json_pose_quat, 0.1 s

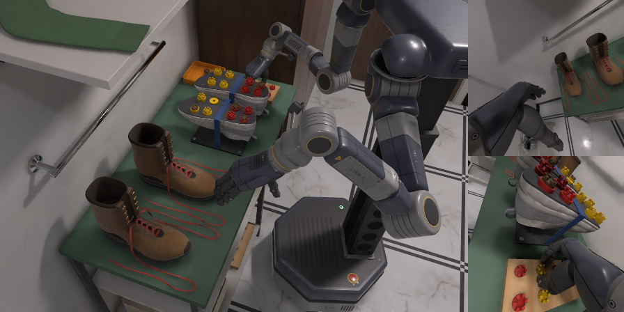R 364 -343 40, -1 0 -100, 79 61 -1, 29, tips 15 25 124, 24 69 125, 6 69 125, -10 40 66, -21 39 59. L 403 441 411, 0 0 -100, -100 0 0, 96, tips 15 12 123, 21 -106 124, 4 -106 125, -13 -107 122, -28 -104 102. Base. Camera 426 972 1144, 1 -65 -76, -100 -3 1
{"right": {"position": [0.364, -0.343, 0.040], "rotation": [0.003, -0.443, -0.897, 0.003], "gripper": 0.029, "thumb": [0.015, 0.025, 0.124], "index": [0.024, 0.069, 0.125], "middle": [0.006, 0.069, 0.125], "ring": [-0.010, 0.040, 0.066], "little": [-0.021, 0.039, 0.059]}, "left": {"position": [0.403, 0.441, 0.411], "rotation": [0.001, -0.707, 0.707, 0.001], "gripper": 0.096, "thumb": [0.015, 0.012, 0.123], "index": [0.021, -0.106, 0.124], "middle": [0.004, -0.106, 0.125], "ring": [-0.013, -0.107, 0.122], "little": [-0.028, -0.104, 0.102]}, "base": [0.000, 0.000, 0.000]}

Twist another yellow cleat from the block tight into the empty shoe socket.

{"right": {"position": [0.363, -0.343, 0.036], "rotation": [0.002, -0.442, -0.897, 0.003], "gripper": 0.021, "thumb": [0.015, 0.028, 0.124], "index": [0.024, 0.065, 0.125], "middle": [0.006, 0.065, 0.125]}}
